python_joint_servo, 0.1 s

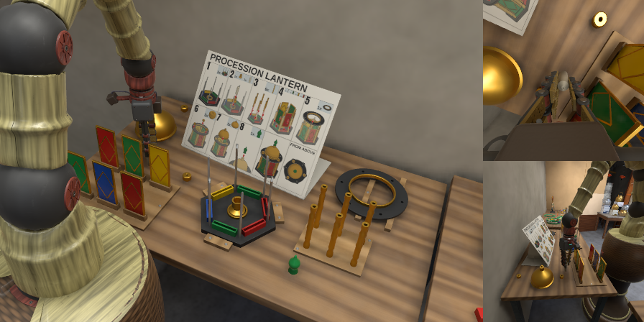R joints -28 22 36 94 -1 28 79, 501 248 63, 0 -1 -100, -77 -64 0, 18. Torso joints 244. Base. Camera -234 -559 929, 64 42 -65, 58 -81 4
arm.servo_j([-0.486, 0.378, 0.632, 1.636, -0.013, 0.491, 1.373])
arm.gripper.move(0.018)
torso.move(0.244)
base.move(0.000, 0.000, 0.000)

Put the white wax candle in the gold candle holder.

arm.servo_j([-0.486, 0.378, 0.631, 1.635, -0.013, 0.493, 1.373])
arm.gripper.move(0.014)
